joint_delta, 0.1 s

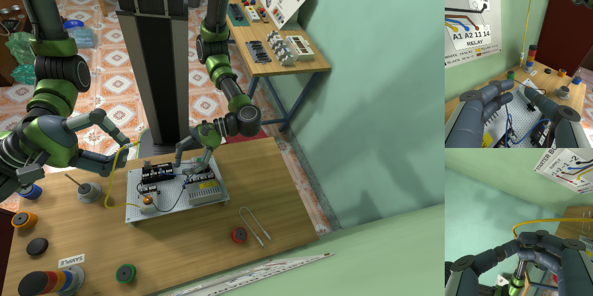R joints -1 17 92 125 -96 84, 533 16 470, 0 100 -8, 46 -7 -89, 0, tips 0 -7 130, 12 9 131, -12 5 130. L joints 15 -13 110 76 -100 19, 475 103 247, 68 -63 -36, -67 -74 3, 16, tips 0 17 146, 12 -16 146, -12 -16 147. Torso joints 738. Base. Camera 733 119 801, -49 16 -86, 9 99 13

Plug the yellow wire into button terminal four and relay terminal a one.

Rt500502499i500496498m500500499 L439478529491624602501t500500500i500500500m500500500 B500500500
